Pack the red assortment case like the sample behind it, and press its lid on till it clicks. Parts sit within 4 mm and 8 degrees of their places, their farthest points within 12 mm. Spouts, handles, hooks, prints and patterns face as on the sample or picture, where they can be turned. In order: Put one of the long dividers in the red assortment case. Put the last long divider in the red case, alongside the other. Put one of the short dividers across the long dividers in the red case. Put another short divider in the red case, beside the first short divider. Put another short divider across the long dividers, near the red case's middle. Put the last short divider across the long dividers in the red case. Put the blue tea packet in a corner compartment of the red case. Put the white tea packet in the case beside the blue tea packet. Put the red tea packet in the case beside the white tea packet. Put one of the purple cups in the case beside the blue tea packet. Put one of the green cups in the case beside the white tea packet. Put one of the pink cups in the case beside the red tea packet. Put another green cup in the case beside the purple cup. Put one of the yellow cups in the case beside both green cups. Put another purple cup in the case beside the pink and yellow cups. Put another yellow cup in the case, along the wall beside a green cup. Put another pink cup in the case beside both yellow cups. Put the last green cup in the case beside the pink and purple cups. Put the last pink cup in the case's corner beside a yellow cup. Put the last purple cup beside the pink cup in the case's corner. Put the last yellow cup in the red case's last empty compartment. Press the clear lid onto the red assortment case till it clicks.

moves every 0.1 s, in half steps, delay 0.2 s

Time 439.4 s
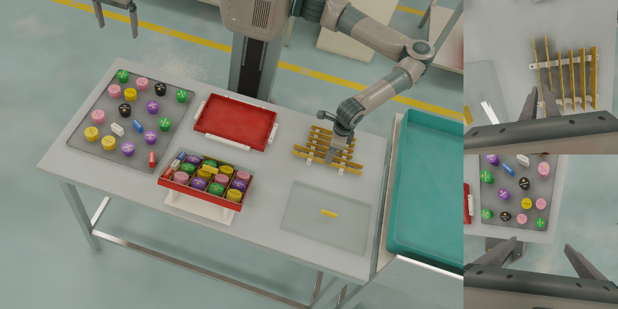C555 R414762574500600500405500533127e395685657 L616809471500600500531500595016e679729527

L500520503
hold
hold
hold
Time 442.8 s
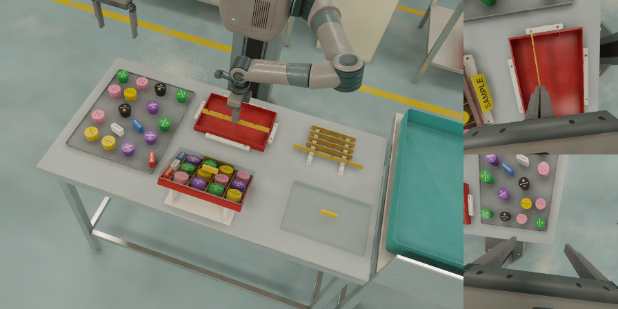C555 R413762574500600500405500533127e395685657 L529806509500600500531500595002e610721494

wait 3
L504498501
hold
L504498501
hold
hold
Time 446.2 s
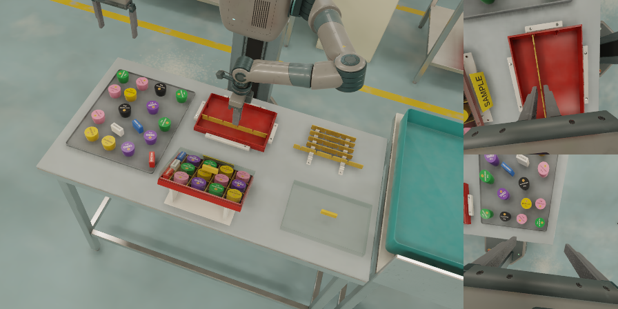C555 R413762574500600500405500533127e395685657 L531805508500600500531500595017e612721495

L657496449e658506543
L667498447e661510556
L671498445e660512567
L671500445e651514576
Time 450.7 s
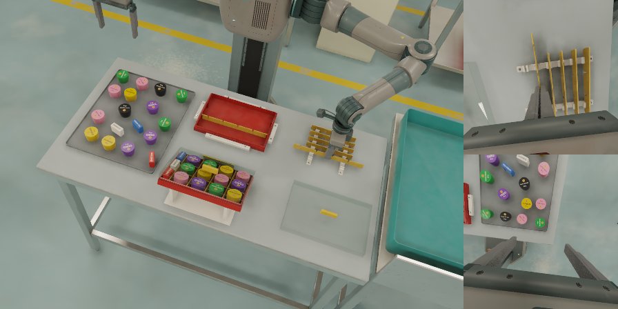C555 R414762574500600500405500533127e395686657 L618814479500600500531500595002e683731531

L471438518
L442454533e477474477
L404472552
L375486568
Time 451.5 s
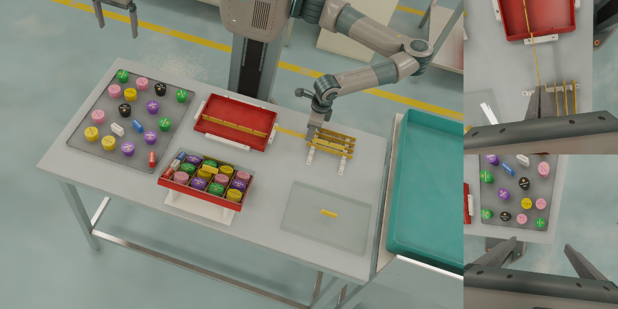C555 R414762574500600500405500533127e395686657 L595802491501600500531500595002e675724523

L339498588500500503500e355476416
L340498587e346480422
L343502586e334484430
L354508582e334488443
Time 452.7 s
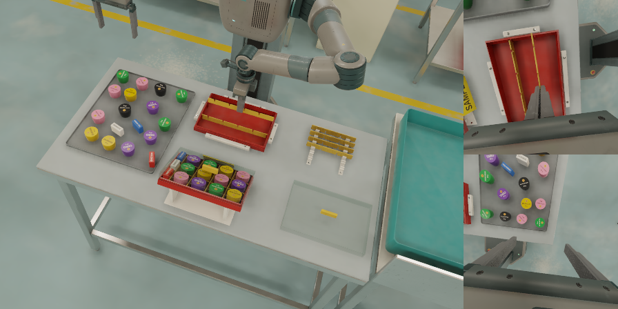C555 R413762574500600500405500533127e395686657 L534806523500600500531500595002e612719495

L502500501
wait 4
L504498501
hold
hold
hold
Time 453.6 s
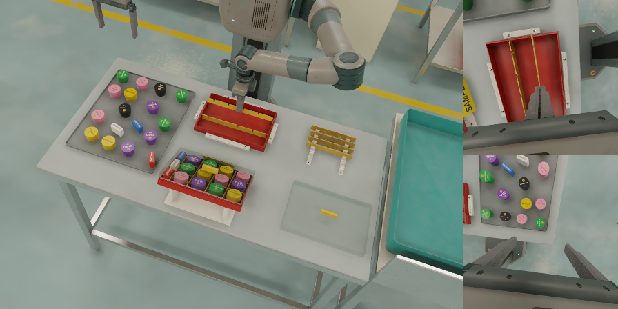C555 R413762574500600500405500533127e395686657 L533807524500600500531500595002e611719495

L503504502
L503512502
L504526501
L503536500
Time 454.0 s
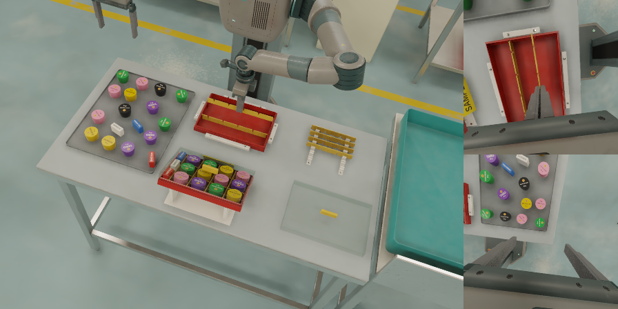C555 R413762574500600500405500533127e395686657 L534807524500600500531500595002e611719495

L503538500
L502536501
L502524501
L502514501
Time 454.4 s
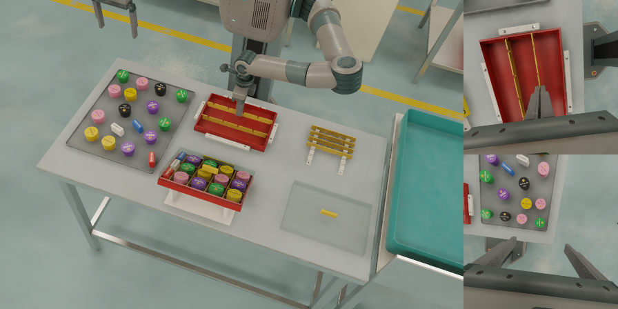C555 R413762574500600500405500533127e395686657 L534813523500600500531500595002e611723494

hold
hold
hold
hold
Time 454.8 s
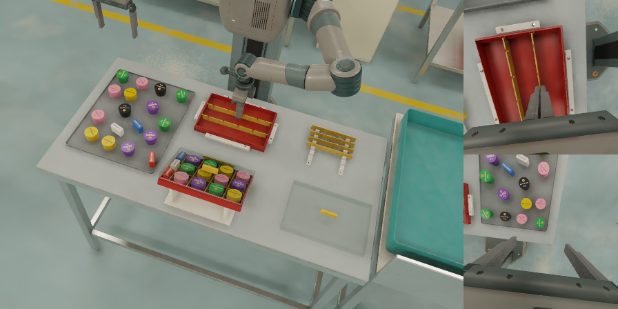C555 R413762574500600500405500533127e395686657 L534815524499600500531500595002e611725494

hold
L503500500498500499515
hold
L502500501
hold
L503494502
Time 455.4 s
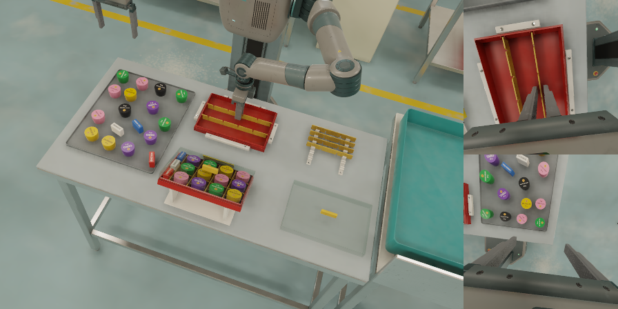C555 R413762574500600500405500533127e395686657 L534815523500600500531500595017e610725494

L503486502
L503468502e503474502
L503448500e506460505
L514440495
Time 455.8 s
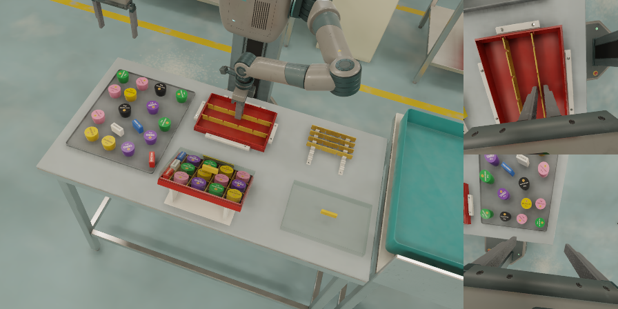C555 R413762574500600500405500533127e395686657 L534814524500600500531500595017e610725494

L533446487
L565462474
L600480458
L633492446e653502537
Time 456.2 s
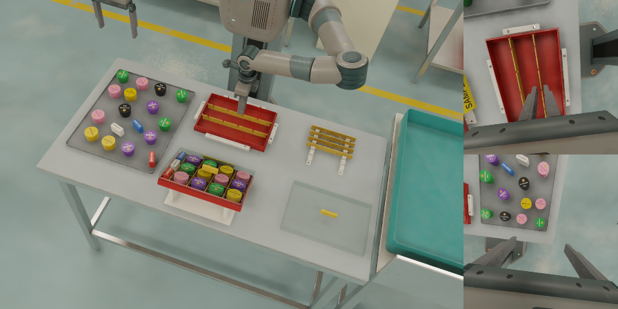C555 R413762574500600500405500533127e395686657 L537805522500600499531501595017e613718495

L653498436
L662498433
L665498433
L666498431e659522589
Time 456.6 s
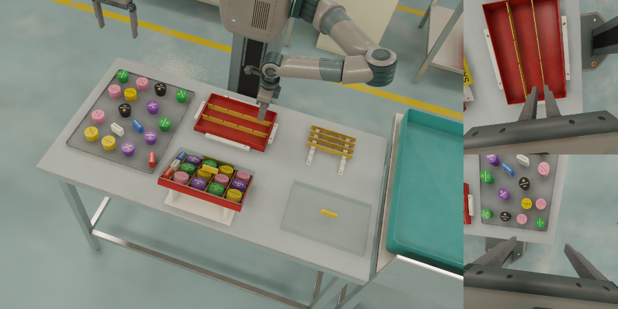C555 R414762574500600500405500533127e395686657 L562804511499600500531500595017e645719504

L668500430e644524595
L666502431e625526596
L664502432e612530597
L654508437e590528587
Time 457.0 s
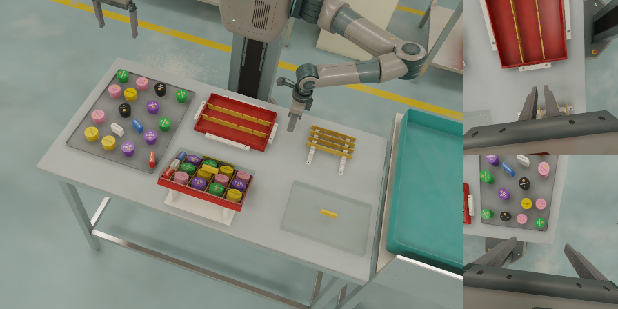C555 R414762574500600500405500533127e395686657 L586804501499600500531500595017e666722515

L638514442e568524572
L614520454
L585520465
L558514477
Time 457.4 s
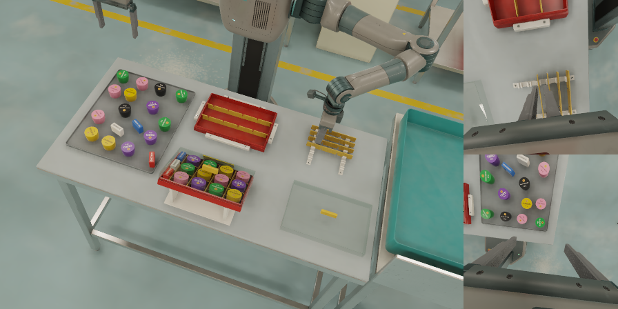C555 R414762574500600500405500533127e395686657 L611806490499600500531500595017e683727531

L534508486
L516504492
hold
hold
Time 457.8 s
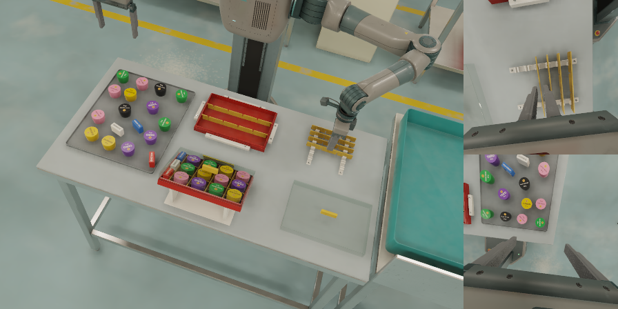C555 R414762574500600500405500533127e395686657 L621808486499600500531500595017e688730537

hold
L500498503
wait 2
L498498503
hold
L499498502500502500500
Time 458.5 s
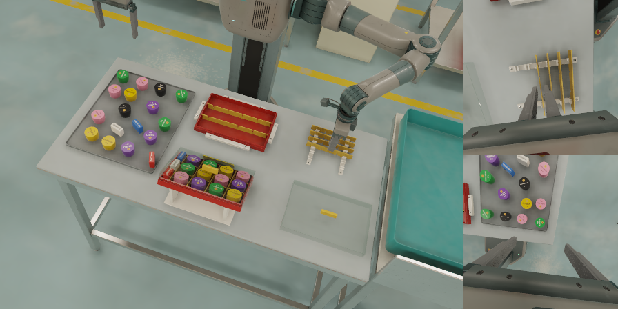C555 R414762574500600500405500533127e395686657 L621809486500600500531500595017e688730537

hold
hold
L500498503
Re496490495 Le495490496
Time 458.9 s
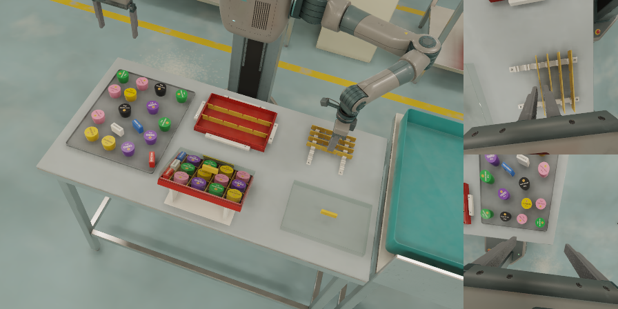C555 R414762574500600500405500533127e395686657 L621808486500600500532500595017e688730537

L500506503
L500514503
L502528501500498500500
L500534500
L502530501
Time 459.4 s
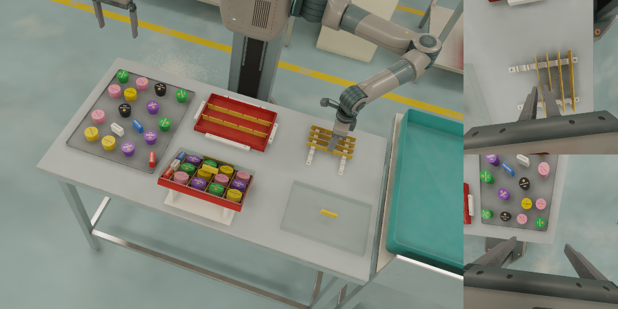C555 R414762574500600500405500533127e395685657 L621810486500600500532500595017e688729537

L499520502
hold
hold
hold
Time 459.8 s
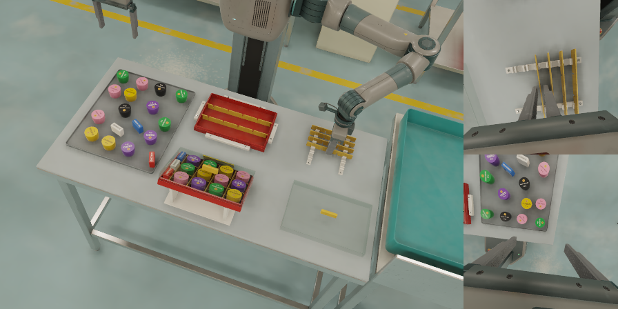C555 R414762574500600500405500533127e395685657 L621815486500600500531500595017e687730536

hold
L502498501500500500483
hold
hold
hold
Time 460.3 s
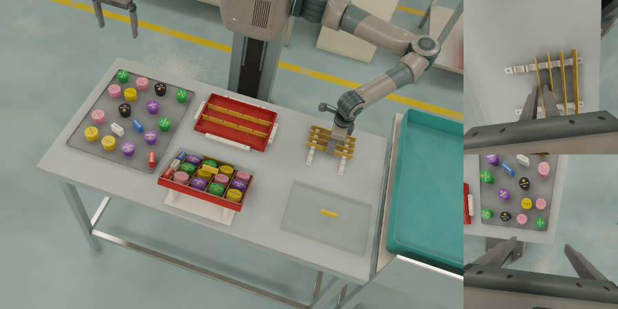C555 R414762574500600500405500533127e395685657 L621815486500600500531500595002e687731536

L500494503
L500486503
L499468502
L499446502500502500500
L488434506500508500500
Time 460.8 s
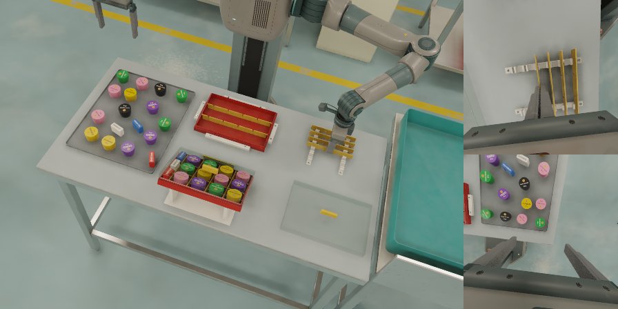C555 R414762574500600500405500533127e395685657 L621815486500600500531500595002e687730536

L470438512500516500500
L437454522500530500500
L402474536500544500500e450472444
L370486544500554500500e430468424
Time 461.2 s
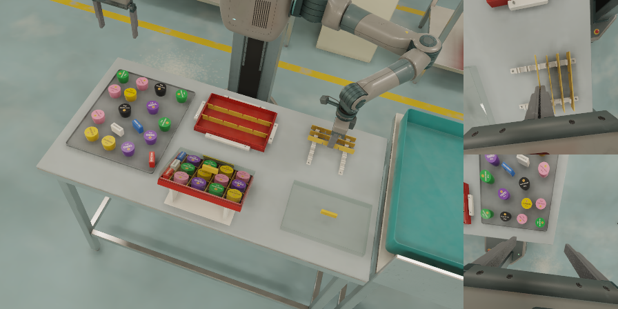C555 R414762574500600500405500533127e395685657 L619805486500600500534500594002e687728536

L350494551500560500500e408466409
L341498557502562501500e389468402
L336500558502562501500
L335498560502562501500
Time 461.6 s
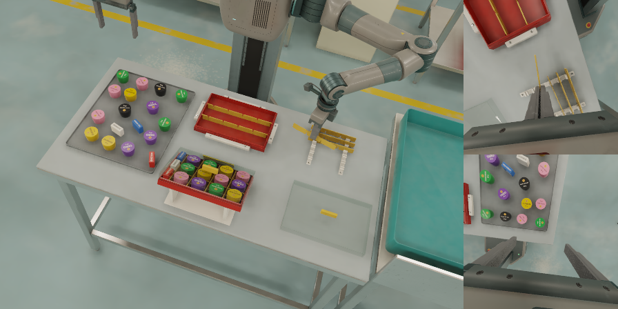C555 R414762574500600500405500533127e395685657 L600802492500600499559500580002e677724525

L335498560502562501500
L335498560500564503500e338482418
L335500560500564503500e332480429
L335498557500562503500
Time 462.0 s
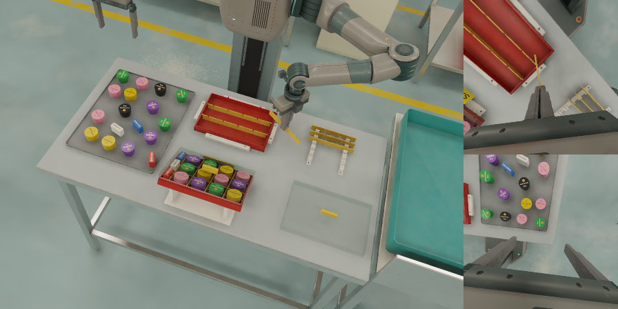C555 R414762574500600500405500533127e395685657 L572802502501600500584499554002e655719508

L335498557500562503500
L338500557500562503500
L342502558500562500500e320504478
L352506555499560502500e333506490
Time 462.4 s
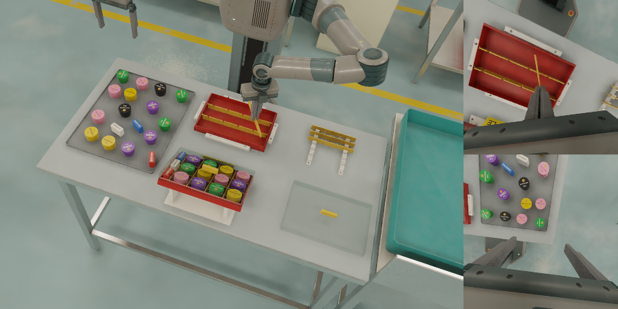C555 R413762574500600500405500533127e395685657 L544802511501600500598499519002e625716497

L367514549499556502500e352512499
L391518540500546503500e384520504
L417520529500532503500e410520506
L444514520500520503500
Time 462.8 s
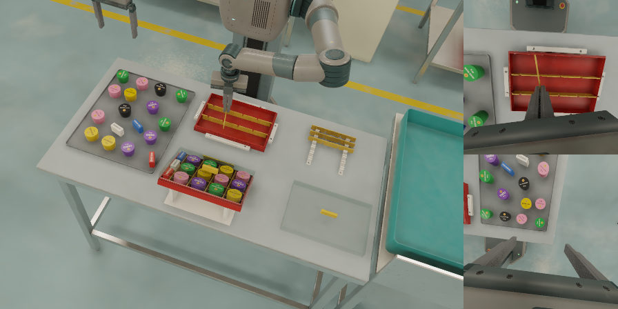C555 R413762574500600500405500533127e395685657 L518803520501600500599499484002e596717495

L469510511
L487504507
hold
hold
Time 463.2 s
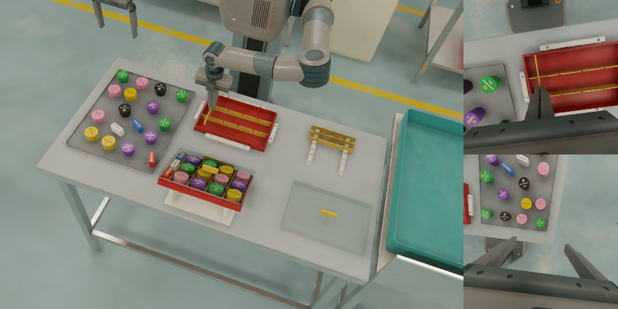C555 R413762574500600500405500533127e395685657 L506806524500600500595500469002e584720496

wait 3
L503500500
hold
hold
L504504501
L504510501
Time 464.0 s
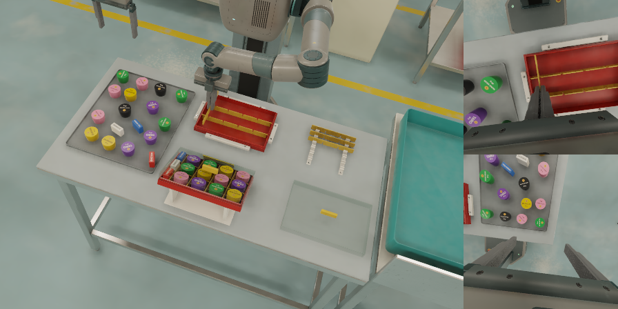C555 R413762574500600500405500533127e395685657 L505807525500600500595500469002e583720496

L504524501
L503534500
L503538500
L502534501
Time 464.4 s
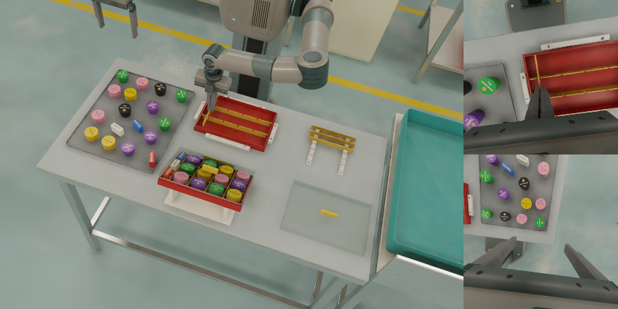C555 R413762574500600500405500533127e395685657 L506809525500600500595500469002e583721495

L502526501
L502516501
L502508501
hold
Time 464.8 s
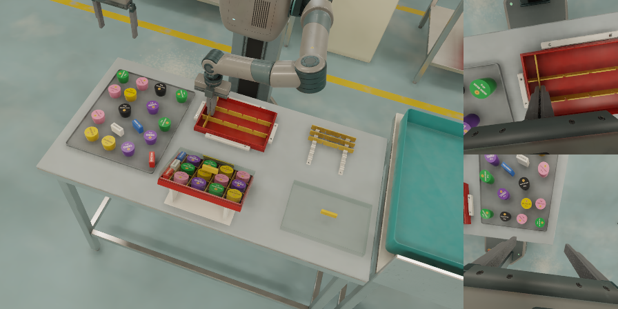C555 R413762574500600500405500533127e395685657 L506815524500600500595500469002e583725495

hold
hold
L502502501500500500515
hold
hold
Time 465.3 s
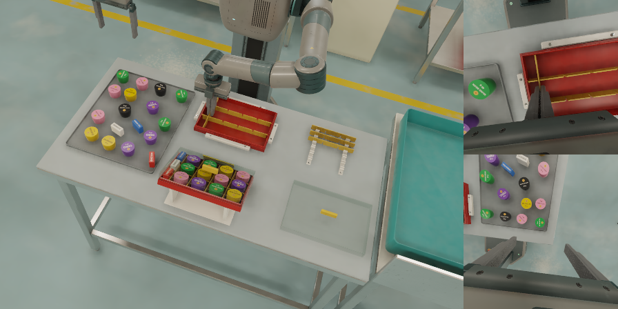C555 R413762574500600500405500533127e395685657 L506815524500600500595500469002e582726495

hold
L503492502
L503484502
L504468501
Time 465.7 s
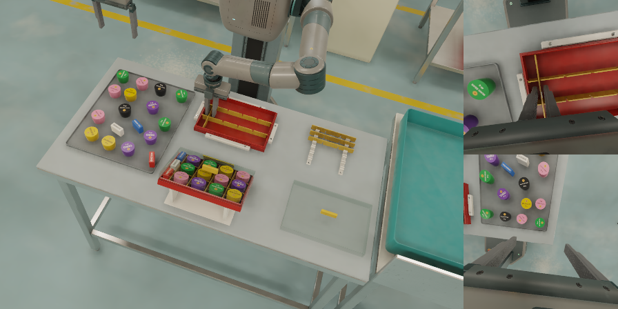C555 R413762574500600500405500533127e395685657 L505816524500600500595500469017e582726495

L504448501
L515440497500494500500
L532444492500484500500
L565462484500470500500
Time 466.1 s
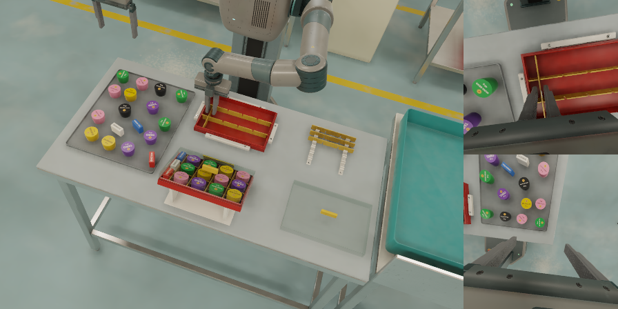C555 R413762574500600500405500533127e395685657 L506812525500600500595500469017e583724495

L602478472500456500500e599476496
L635492465500444500500
L657496459500440500500
L666498458500438500500
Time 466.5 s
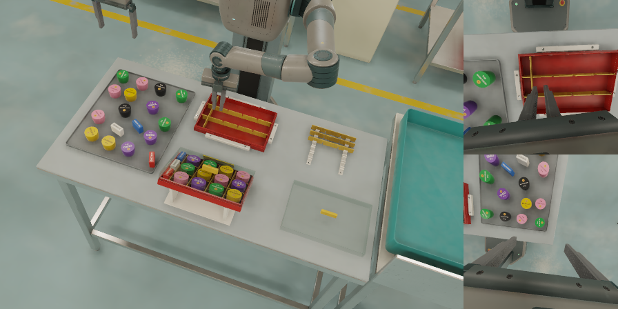C555 R413762574500600500405500533127e395685657 L514804522500600500599500483017e593718495

L669498458501438498500e680500528
L670500456501438498500e682504542
L670498456501438498500e681506556
L671498458500438497500e677516568
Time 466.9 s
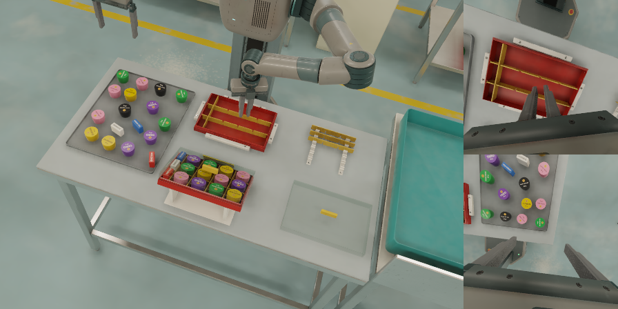C555 R414762574500600500405500533127e395685657 L541804515499600500598501519017e622718497

L671498458500436497500e667516581
L671500458500436497500e663522593
L670500456500438500500e650526603
L669500458498438499500e637530608
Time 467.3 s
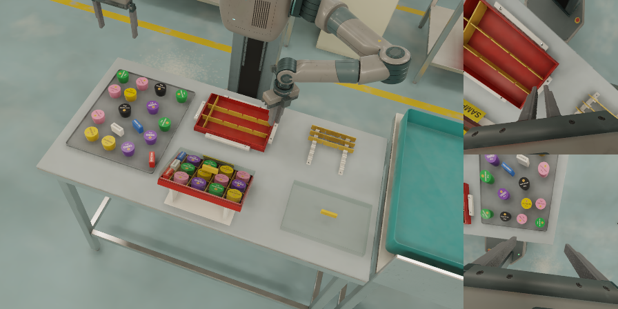C555 R413762574500600500405500533127e395685657 L570804507500600500585500553017e653720508

L667502457500438497500e621530608
L654506460500440497500e596530599
L639514463500444497500e579528588
L616518471498454499500
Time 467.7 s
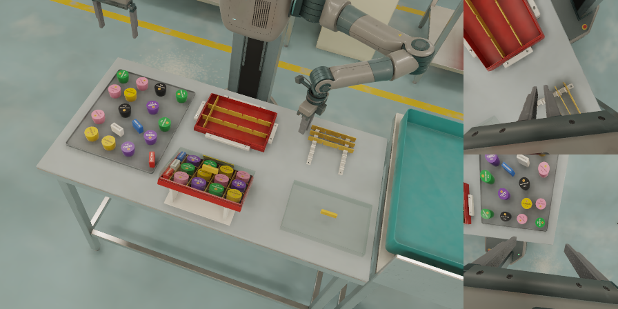C555 R414762574500600500405500533127e395685657 L598804499499600500560500580017e678724526

L588518477498468499500
L561516486500482497500
L533510493
L516504495
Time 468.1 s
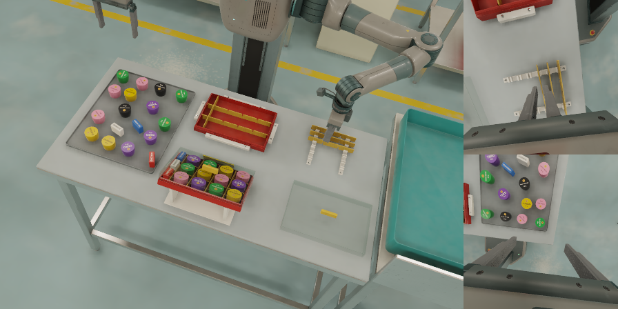C555 R414762574500600500405500533127e395685657 L619807494499600500535500594017e690729540

hold
L502500501
hold
L500498503
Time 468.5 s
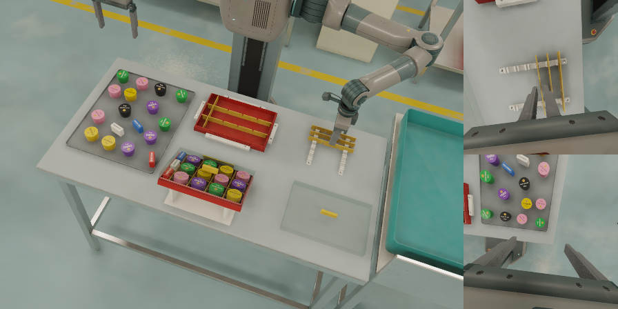C555 R414762574500600500405500533127e395685657 L623808493500600500532500595017e691730542

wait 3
L499498502
hold
hold
L499506502
L499516502499498502500
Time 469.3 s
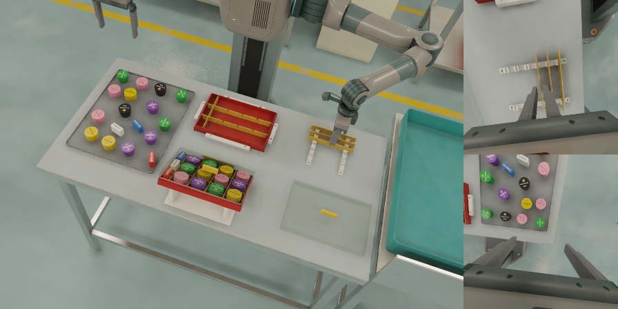C555 R414762574500600500405500533127e395685657 L623808493501600500532500595017e691730542

L499528502
L500534503
L500530503
L502520501500500500500
